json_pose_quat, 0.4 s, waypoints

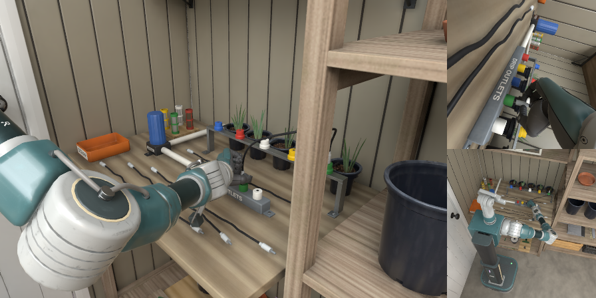R 622 -207 69, 90 -12 -41, 16 99 5, 0, tips 14 40 104, 18 59 108, 6 45 63, -10 43 56, -22 41 51. Base. Camera 112 -748 480, 57 71 -41, 78 -63 -2
{"arm": {"position": [0.622, -0.207, 0.069], "rotation": [0.542, 0.082, 0.836, -0.021], "gripper": 0.000, "thumb": [0.014, 0.040, 0.104], "index": [0.018, 0.059, 0.108], "middle": [0.006, 0.045, 0.063], "ring": [-0.010, 0.043, 0.056], "little": [-0.022, 0.041, 0.051]}, "base": [0.000, 0.000, 0.000]}

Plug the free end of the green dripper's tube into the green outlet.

{"arm": {"position": [0.618, -0.214, 0.048], "rotation": [0.542, 0.083, 0.836, -0.021], "thumb": [0.022, 0.066, 0.084], "index": [0.027, 0.027, 0.082], "middle": [0.007, 0.045, 0.063], "ring": [-0.010, 0.043, 0.055], "little": [-0.021, 0.041, 0.052]}, "base": [0.000, 0.000, -0.001]}
